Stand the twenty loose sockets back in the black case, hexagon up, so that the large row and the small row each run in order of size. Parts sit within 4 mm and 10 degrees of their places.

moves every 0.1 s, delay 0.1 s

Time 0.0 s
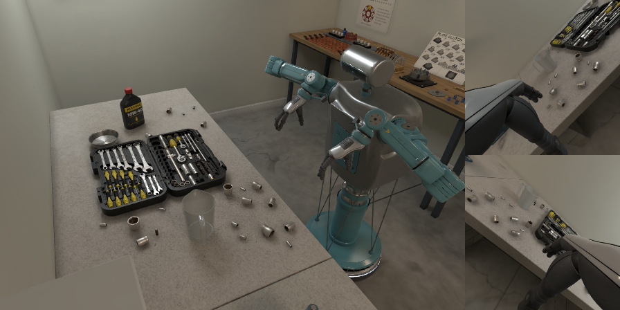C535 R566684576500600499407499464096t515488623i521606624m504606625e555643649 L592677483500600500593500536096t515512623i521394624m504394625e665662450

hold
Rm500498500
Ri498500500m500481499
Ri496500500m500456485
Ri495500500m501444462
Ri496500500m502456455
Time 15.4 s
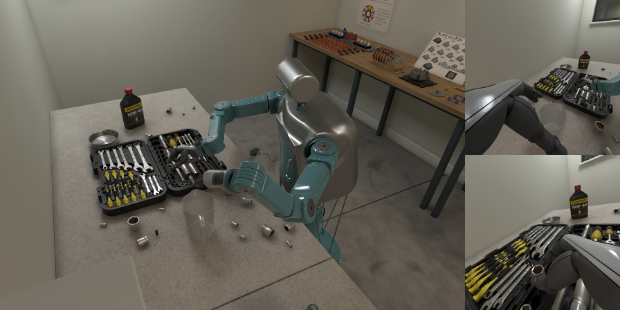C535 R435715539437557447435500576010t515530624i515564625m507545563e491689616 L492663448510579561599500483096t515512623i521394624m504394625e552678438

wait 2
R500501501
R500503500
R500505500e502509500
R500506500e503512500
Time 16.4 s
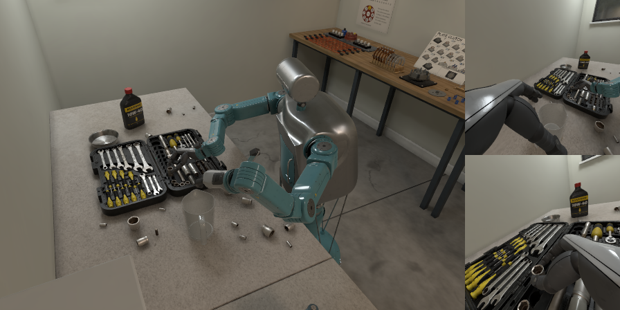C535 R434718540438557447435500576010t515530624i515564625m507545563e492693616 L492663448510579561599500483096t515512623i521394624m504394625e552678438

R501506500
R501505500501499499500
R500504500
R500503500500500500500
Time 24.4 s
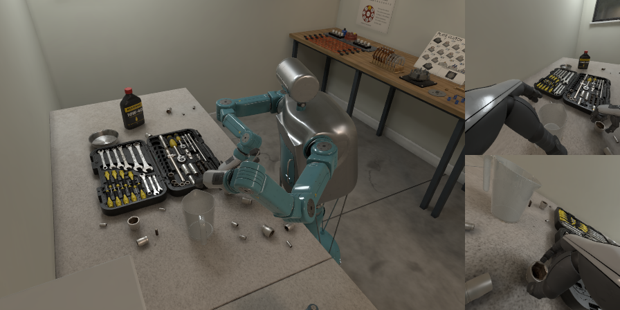C535 R497726519503598483402500481027t515518624i515576625m506543574e493678600 L492663448510579561599500483096t515512623i521394624m504394625e552678438

Rt500504500i500495500
Ri500495500
Rt500499500i500495500
Rt500505499i500495499
Rt501513497i502487497m500500497
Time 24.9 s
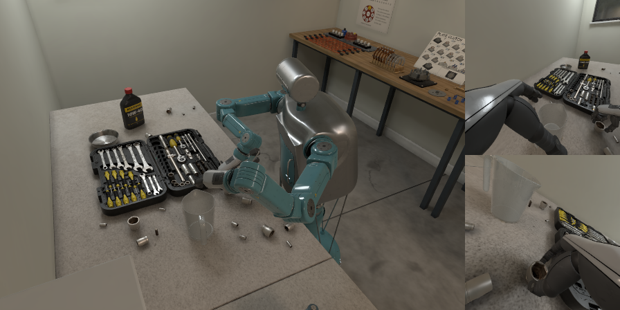C535 R497726519503598483402500481023t515519624i515571626m506543574e493678600 L492663448510579561599500483096t515512623i521394624m504394625e552678438

Rt502522495i503481495
Rm500500497
Rt502521495i502480494m500500497
Rt502521495m500500497
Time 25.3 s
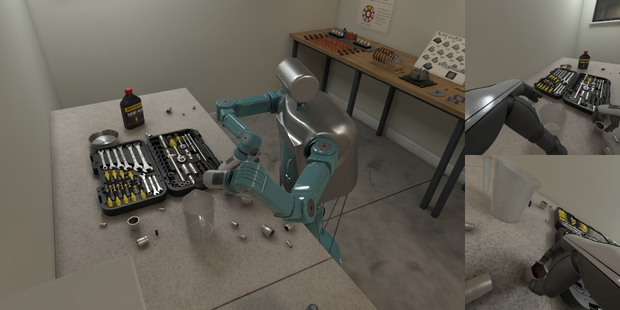C535 R497726519503598483402500481021t515521624i516571625m506544570e493678600 L492663448510579561599500483096t515512623i521394624m504394625e552678438

Rm500500497
Rm500500497
R500498500
R500494500m500500497
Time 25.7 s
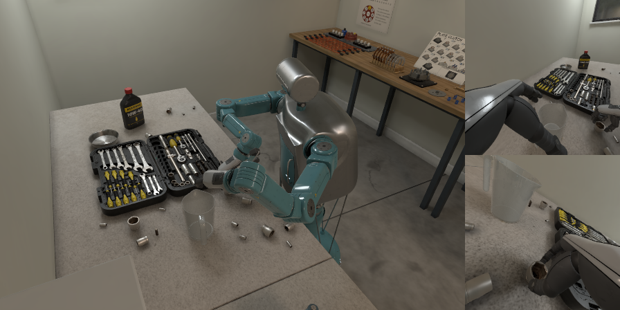C535 R497726519503598483402500481021t515521624i515570625m506544567e493678600 L492663448510579561599500483096t515512623i521394624m504394625e552678438

R500488500
R500483500m500500497
R499476501
R497466503500501500500
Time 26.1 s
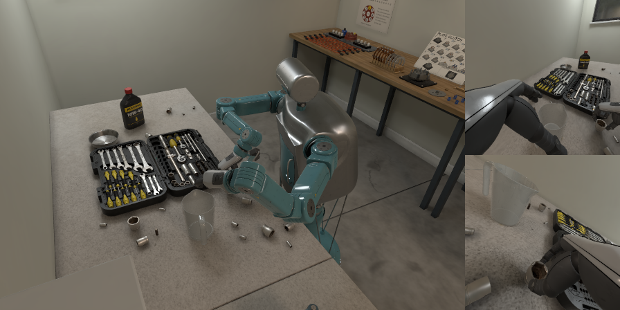C535 R497719519503598483402500481021t515521624i515570625m506544564e493675600 L492663448510579561599500483096t515512623i521394624m504394625e552678438

R491461508500502500500m500501499e499478508
R481464518500503500500e497479519
R470473527500505500500e495486529
R464484533500506500500e494494534
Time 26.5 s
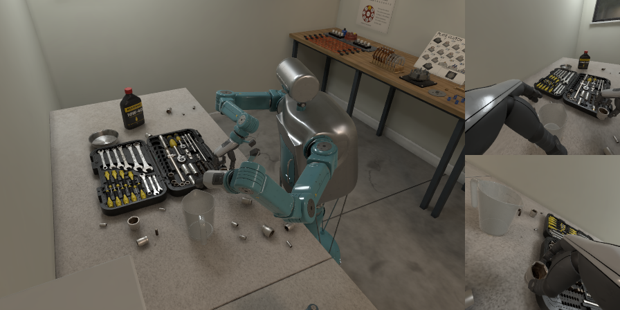C535 R489705526502598483401500486021t515521624i515570625m506545563e492667607 L492663448510579561599500483096t515512623i521394624m504394625e552677438

R461491535500507500500e495499536
R460495536500507500500e497500535
R460495536500507500500
R460496536500507500500
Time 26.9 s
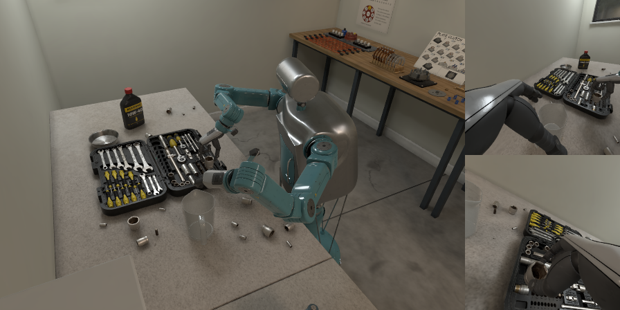C535 R473702541501598483400500496021t515521624i515570625m506545563e490667622 L492663448510579561599500483096t515512623i521394624m504394625e553677438

R460496536500507500500
R460496536500507500500
R460496536500507500500
R460498536500507500500e503501522
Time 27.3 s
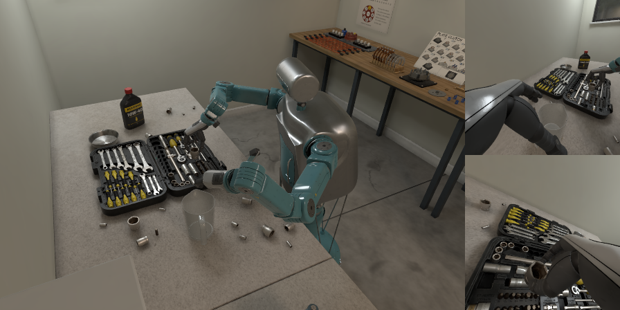C535 R455701556500598482400501506021t515521624i515570625m506545563e491668634 L492663448510579561599500483096t515512623i521394624m504394625e553678438

R460500536500507501500e504500521
R460500536500507501500e504501518
R461500536500506500500e503502514
R461502536500506500500e503504513
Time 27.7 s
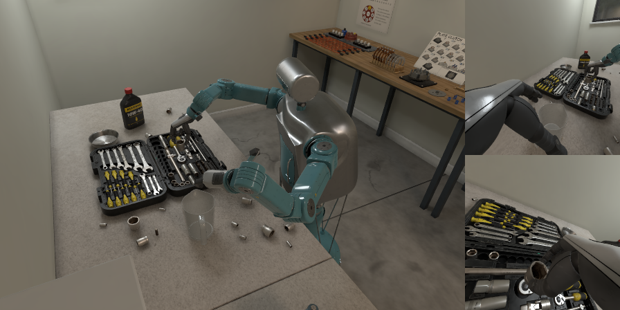C535 R438701571498598483401501515021t515521624i515570625m506545563e492669641 L492663448510579561599500483096t515512623i521394624m504394625e552678438

R460503536500507500500e502502508
R460502536500507501500e502501506
R461502535500507501500
R461505535500507501500
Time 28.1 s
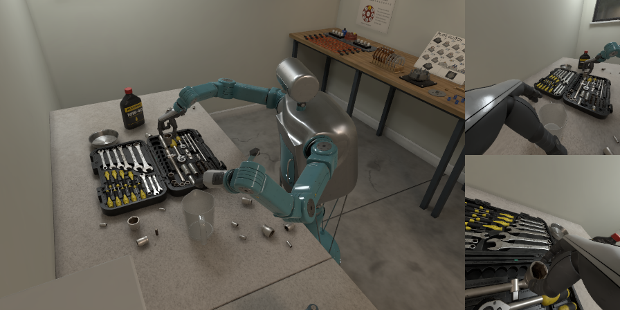C535 R421702586496598483403501525021t515521624i515570625m506545563e493670643 L492663448510579561599500483096t515512623i521394624m504394625e552678438

R464508531499506500500
R473513524500505500500
R482516516500503501500
R490518509500502501500
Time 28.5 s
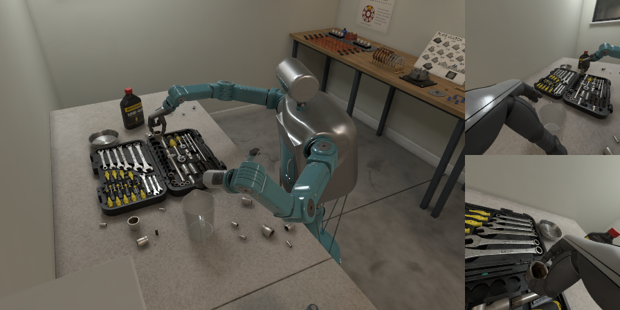C535 R409708596495598483405501532021t515521624i515570625m506545563e492673641 L492663448510579561599500483096t515512623i521394624m504394625e552678438

R494516505
R497513502
R498509501
R499504501
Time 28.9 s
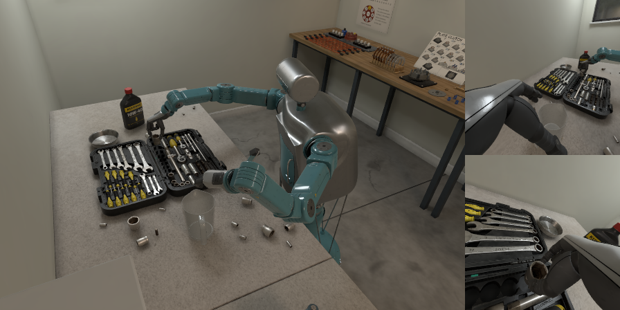C535 R407714598495598483405501533021t515521624i515570625m506545563e492676641 L492663448510579561599500483096t515512623i521394624m504394625e552678438

hold
hold
R501500500
R501502500500501500500
R501504501
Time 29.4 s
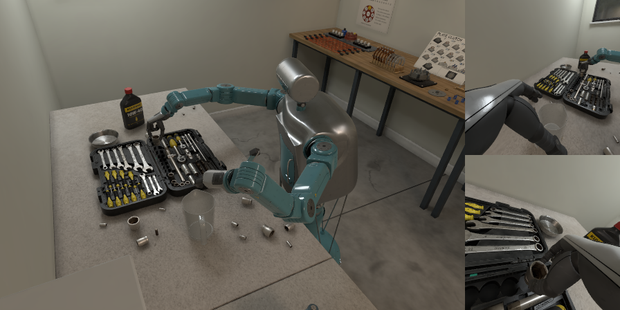C535 R407714598495598483406501533021t515521624i515570625m506545563e492676641 L492663448510579561599500483096t515512623i521394624m504394625e552678438

R500505501
R500506501
R500505501499500499500
R501505501
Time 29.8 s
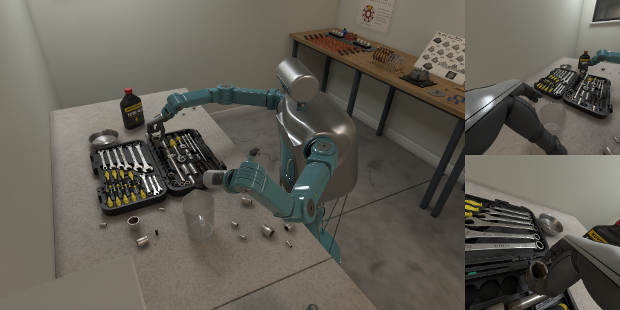C535 R407717598495598482406501533021t515521624i515570625m506545563e492677642 L492663448510579561599500483096t515512623i521394624m504394625e552678438

R501504500
R500504500
R500504500
R500504500
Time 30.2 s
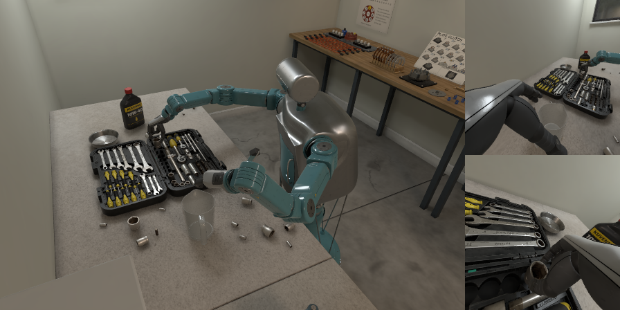C535 R407719598496598482406502533021t515521624i515570625m506545563e492678642 L492663448510579561599500483096t515512623i521394624m504394625e552678438

hold
R500502500
hold
R500502500
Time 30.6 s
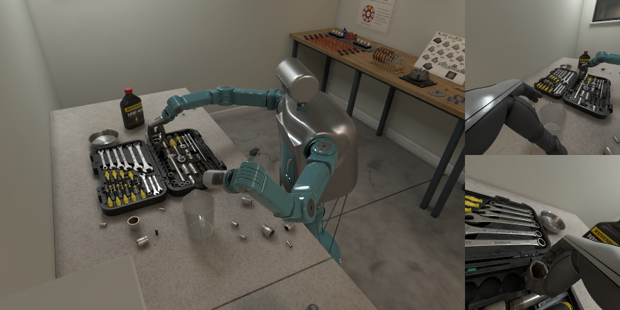C535 R407720598496598482406502533021t515521624i515570625m506545563e492679642 L492663448510579561599500483096t515512623i521394624m504394625e552678438

R500502500e501498501
R500503500e501498501
R500503500
R501503500
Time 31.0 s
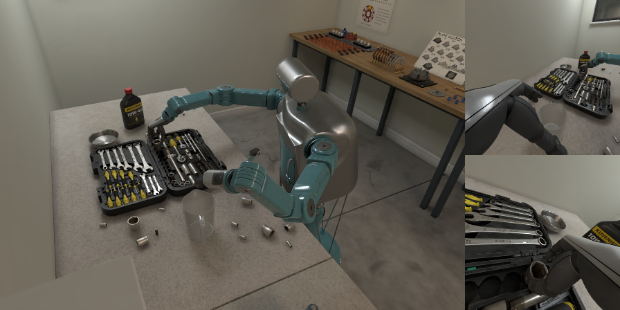C535 R407722598496598482406502533021t515521624i515570625m506545563e492679642 L492663448510579561599500483096t515512623i521394624m504394625e552678438

hold
hold
R500499500
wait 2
R499499500
R499500500t501513497i501488497
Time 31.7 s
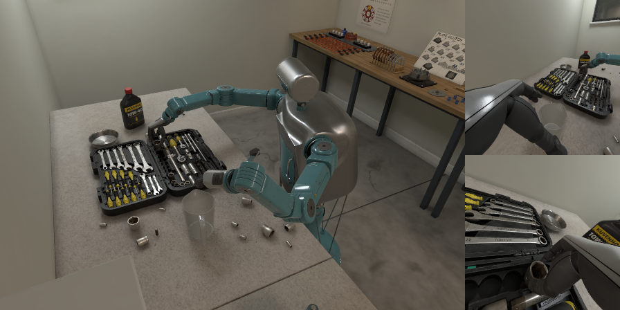C535 R407722598496598482406502533021t515521624i515570625m506545563e492679642 L492663448510579561599500483096t515512623i521394624m504394625e552678438

Rt500502500i500498500
Rt500499500i500501500
Rt500498500i500501500
Rt500498500i500502500
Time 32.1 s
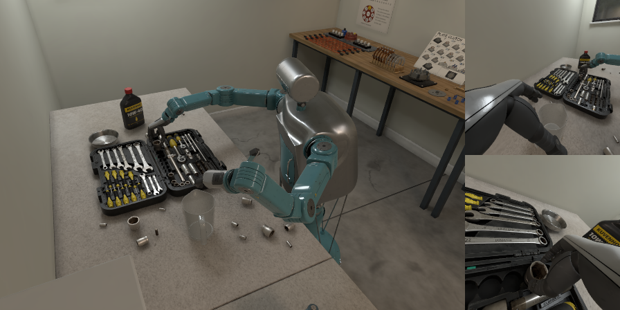C535 R407722598496598482406502533024t515520624i515572625m506545563e492679642 L492663448510579561599500483096t515512623i521394624m504394625e552678438

Rt500497500i500503500m500500501
Rt500498500m500499505
Ri500502500m500500506
Rm500500506
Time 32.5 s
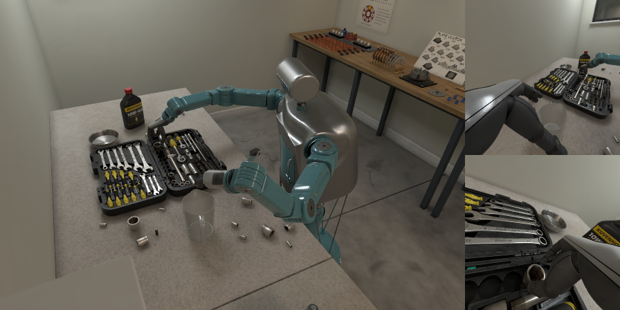C535 R407722598496598482406502533027t515518624i515575625m506544565e492679642 L492663448510579561599500483096t515512623i521394624m504394625e552678438

Ri500501500m500500506
Rm500500505
Rm500499504
hold
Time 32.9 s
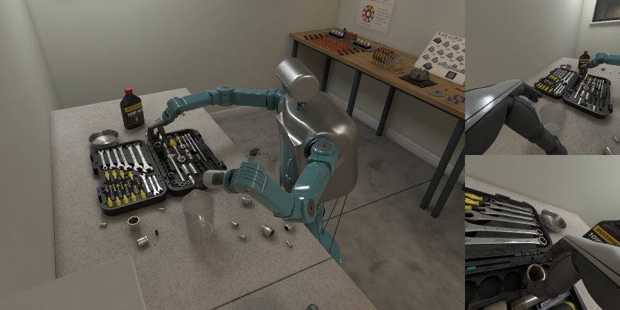C535 R407722598496598482406502533027t515518624i515576625m506544572e492679642 L492663448510579561599500483096t515512623i521394624m504394625e552678438

Rm500500501
Li499500500m500504500
Li498500500m500524497
Li496500500m501551480
Li495500500m502556456
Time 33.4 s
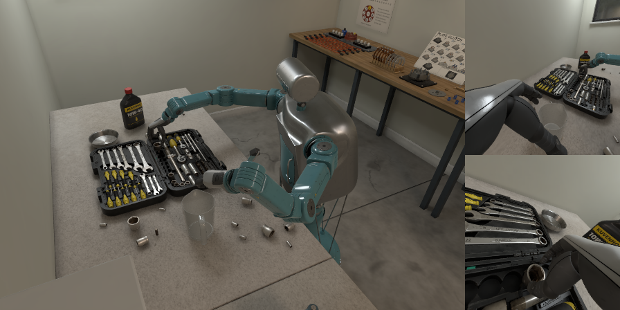C535 R407722598496598482406502533027t515517624i515576625m506544574e492679642 L492663448510579561599500483091t515512623i519394624m504418622e552678438

Lm502537456
Lm501514471
Lm501503490
Lm500501494
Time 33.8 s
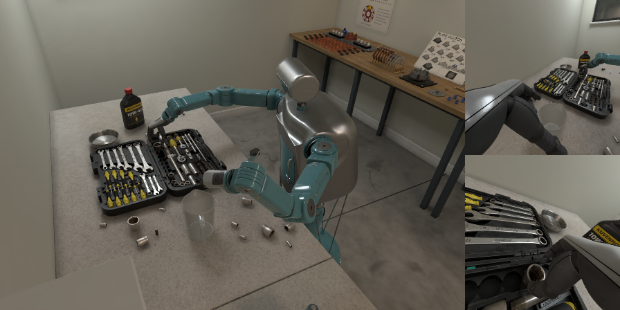C535 R407722598496598482406502533027t515517624i515576625m506544574e492679642 L492663448510579561599500483071t515512623i516396624m506456579e552678438

R500499500 L500501500t500499501i500503501
R501493501 L505506501500502500500t500493501i500508501
R504484503499499501500 L512513502501505500500t500489502i500513501e516508492
R508475507498497501500 L519521504502508499500t500487501e526511488
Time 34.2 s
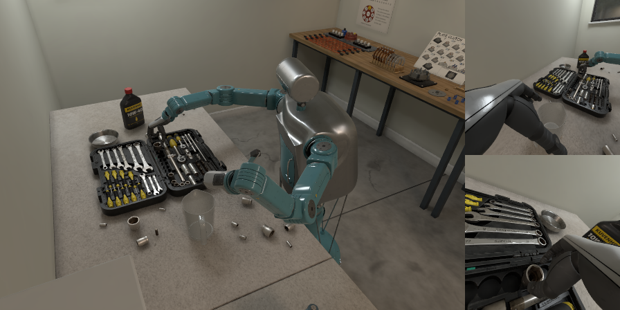C535 R408719599495598482406502533027t515517624i515576625m506544574e493678643 L494665448512579561598500480063t515508624i515405627m506456574e555680436

R512470510497496501500 L524527505502510499500t500489501e534512487
R518467515495494501500 L529533507503512499500t500494499i500506499e539512487
R524467521494491502500 L532538507503513499500t500496498i500510499
R528468525493490502500 L535540508503514499500t500493499i500511500
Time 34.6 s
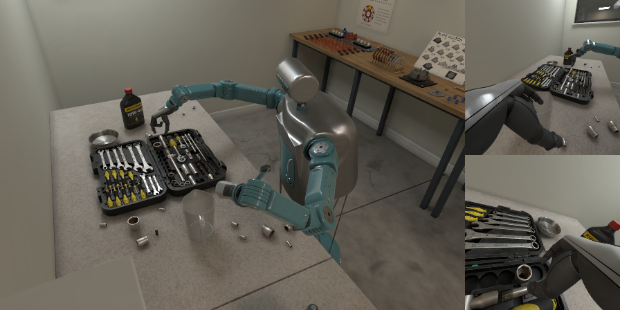C535 R415706605495597475403501524027t515517624i515576625m506544574e497674656 L506679451523576560593500464046t515496625i516415626m506456574e571685431

R530469526492490502500 L535540508503514498500t500490500i500511500
R530470526491489501500 L534540508503514498500t500488500i500505500
R530470526491489501500e527495534 L534540508503514498500t500498500
R530471526491489500500e527495530 L535540509503515498500t500484498i501517497m500500498
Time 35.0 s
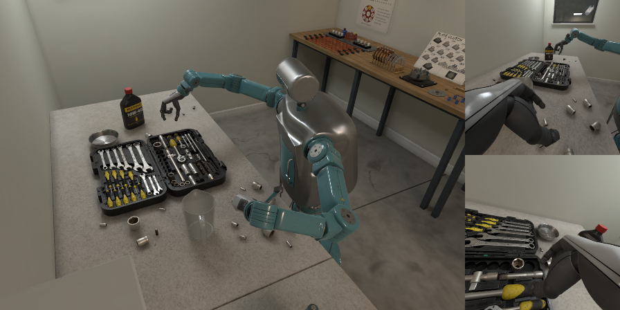C535 R427693615497593463400500510027t515517624i515576625m506544574e508673673 L521696455536573558584500446031t515485624i516424625m506456574e587685430

R530471526492489500500e528496527 L535540509503515497500t500499500i500502500m500501500
R530471526492489500500 L533539508502514497500t500497500
R529470526491489500500 L531537507502512498500t500502500m500500501
R529470527491489499500 L527531506502510498500
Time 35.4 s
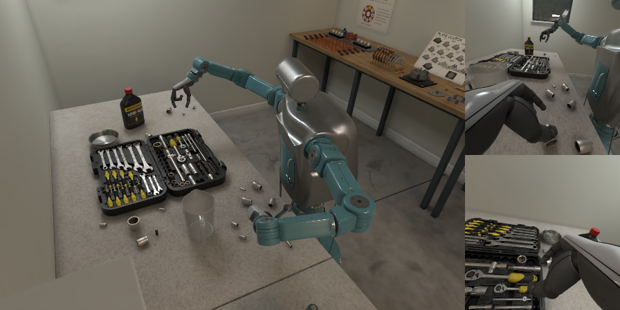C535 R440680626503588452400500494027t515517624i515576625m506544574e519672683 L535711458550570552572500431025t515482624i516427625m506457574e595671430

R529471526491489499500 L521524505501509499500t500499500
R528472524492490499500 L516518504500507499500
R526474523493491499500 L512514503500505499500
R522478519494492499500 L507509502500503499500
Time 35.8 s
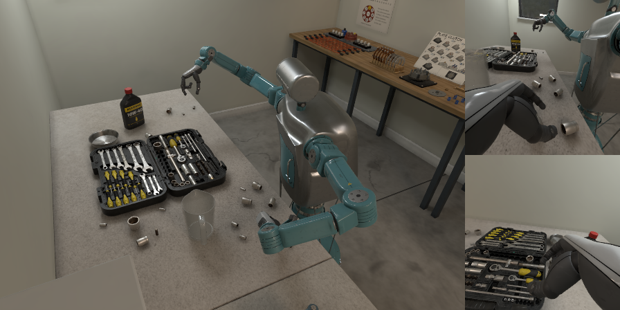C535 R452668636511582444402499480027t515517624i515576625m506544574e527671688 L543720460556568547565500424025t515481624i516426625m506456574e596669430

R517483515495493498500
R509490509
R503496504
R501500500500500500500
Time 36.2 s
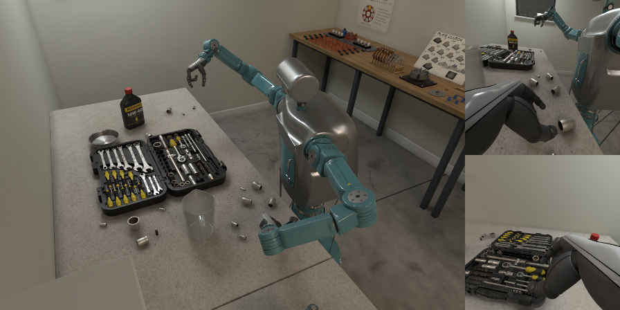C535 R457663641516579441403500474027t515517624i515576625m506544574e528670689 L544721460557568546564499423025t515481624i516426625m506456574e596669430

hold
hold
R499500500 L505505503
L510512506
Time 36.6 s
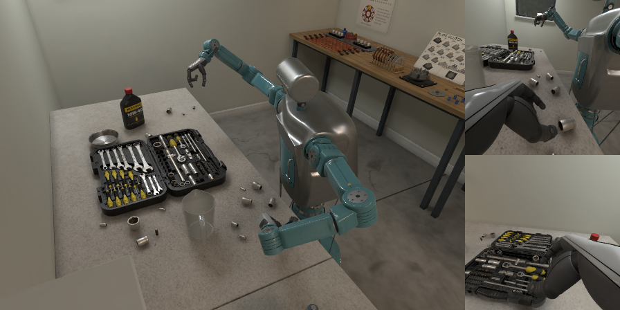C535 R457663640516579441403500474027t515517624i515576625m506544574e528670689 L544721461557568546564499423025t515481624i516426625m506456574e596668430

L513516508
L513516509
L512514509
L510511508
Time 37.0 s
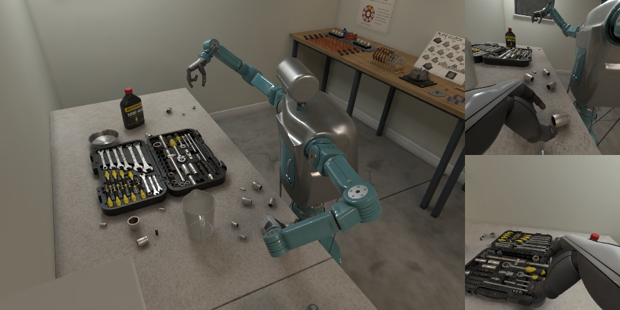C535 R457663640516579441403500474027t515517624i515576625m506544574e528670689 L550728464557568546564499423025t515481624i516426625m506456574e597664431

L508509506
L506507504
L504505503
L503503503
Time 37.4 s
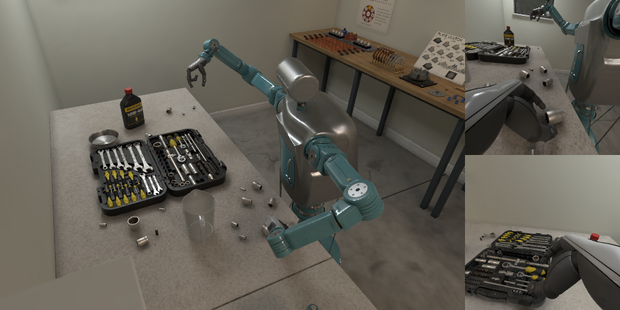C535 R457663640516579441403500474027t515517624i515576625m506544574e528670689 L552731466557568547564499423025t515481624i516426625m506456574e598663431

L503502502
L502502502
hold
hold
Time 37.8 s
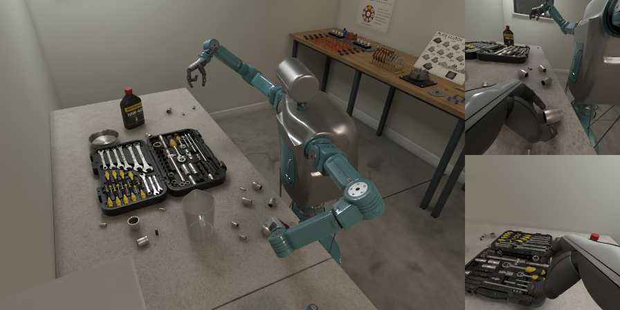C535 R457663640516579441403500474027t515517624i515576625m506544574e528670689 L553732467557568546564499423025t515481624i516426625m506456574e598662431

hold
Lt500495500i500505500
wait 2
Lt499496500i499505500
hold
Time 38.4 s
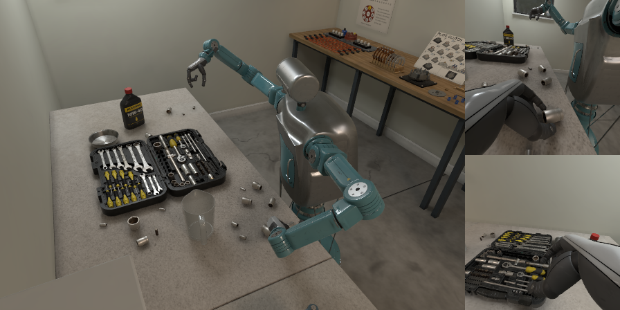C535 R457663640516579441403500474027t515517624i515576625m506544574e528670689 L553732467557568546564499423018t516476624i516431625m506456574e598662431

Lt500497500i500505500
Lt500496500i500505500
Li500506500
Li500504499
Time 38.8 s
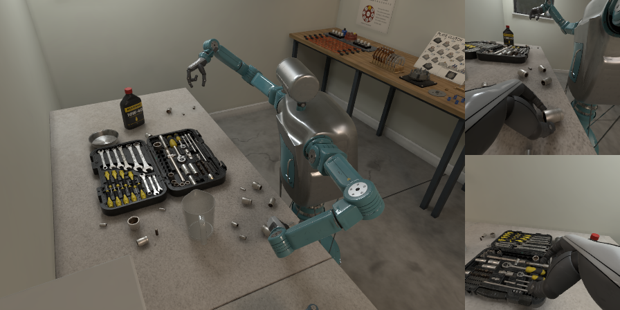C535 R457663640516579441403500474027t515517624i515576625m506544574e528670689 L553732467557568546564499423013t515473624i515435626m506456574e598662431

Lt501492498i502509497m500500498
Lt501485496i502514495m500500497
Lt501484495i502514495
Lt502483495i502515495m500500497
